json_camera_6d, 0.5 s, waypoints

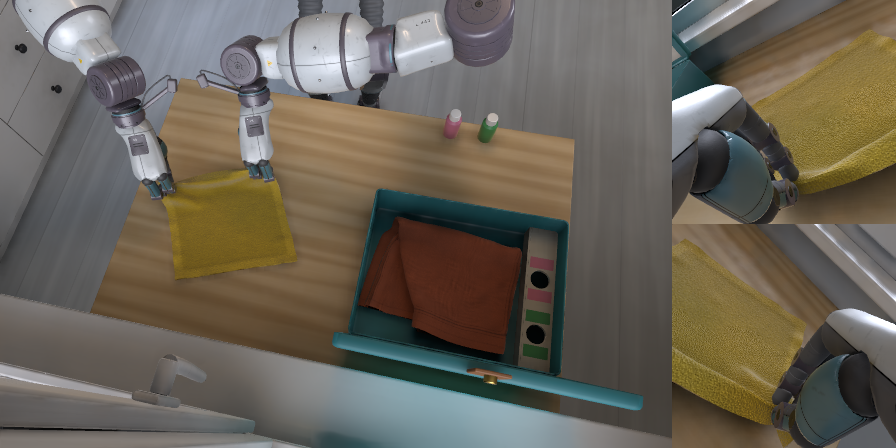R -381 -95 1195, 4 38 93, 17 91 -38, 0, tips 22 53 151, 28 72 154, 6 66 152. L -169 -130 1197, 4 38 93, -16 -91 38, 0, tips 23 -52 151, 31 -71 154, 6 -66 152. Camera 1873, -4 -37 -93
{"right": {"position": [-0.381, -0.095, 1.195], "rotation": [0.984, -0.175, 0.033, 0.175, 0.909, -0.378], "gripper": 0.000, "thumb": [0.022, 0.053, 0.151], "index": [0.028, 0.072, 0.154], "middle": [0.006, 0.066, 0.152]}, "left": {"position": [-0.169, -0.130, 1.197], "rotation": [-0.985, 0.168, -0.025, -0.165, -0.912, 0.377], "gripper": 0.000, "thumb": [0.023, -0.052, 0.151], "index": [0.031, -0.071, 0.154], "middle": [0.006, -0.066, 0.152]}}

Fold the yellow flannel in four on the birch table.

{"right": {"position": [-0.371, -0.076, 1.145], "rotation": [0.985, -0.167, 0.030, 0.166, 0.911, -0.377], "gripper": 0.000, "thumb": [0.026, 0.080, 0.138], "index": [0.029, 0.048, 0.144], "middle": [0.007, 0.060, 0.149]}, "left": {"position": [-0.159, -0.110, 1.145], "rotation": [-0.987, 0.159, -0.021, -0.155, -0.914, 0.375], "gripper": 0.000, "thumb": [0.026, -0.080, 0.138], "index": [0.029, -0.048, 0.145], "middle": [0.007, -0.061, 0.149]}}
